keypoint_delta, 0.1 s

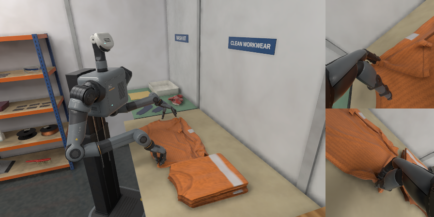R -68 762 1012, -4 100 -2, 95 4 31, 0, tips 17 38 125, 24 53 125, 6 51 127, -13 47 121. L 11 717 1564, 9 100 -3, -97 8 -21, 96, tips 17 12 122, 29 -104 124, 6 -106 125, -18 -106 121. Base. Camera 791, -2 38 92, 100 6 0

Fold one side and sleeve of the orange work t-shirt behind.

R495500489499500501500500500t502521492i499488495m500491496r499501500 L510500488503500504496501496t500501500i500498500m500500500r500500500 B500500516
